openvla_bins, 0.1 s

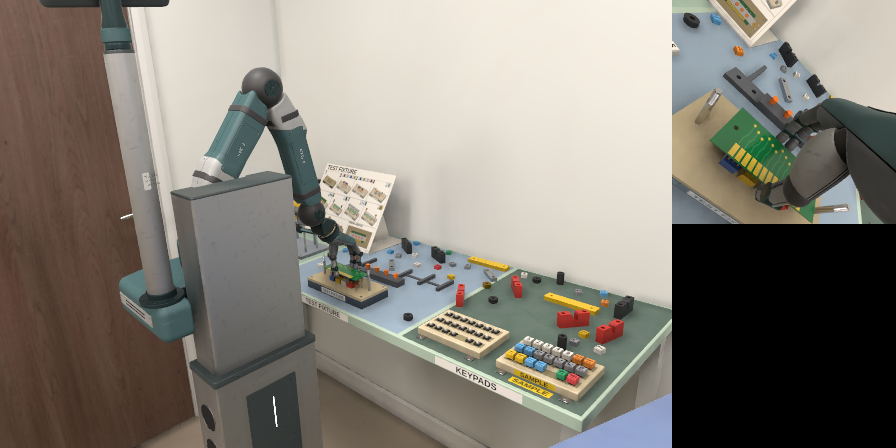R 29 135 1532, 10 95 28, 75 -26 61, 54, tips 15 11 125, 24 80 125, 7 80 125. Base. Camera 1518, -6 -95 -30

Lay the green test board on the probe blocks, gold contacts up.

128 131 129 128 128 128 133 128 128 128 128 128 128 128 128 128 128 128 128
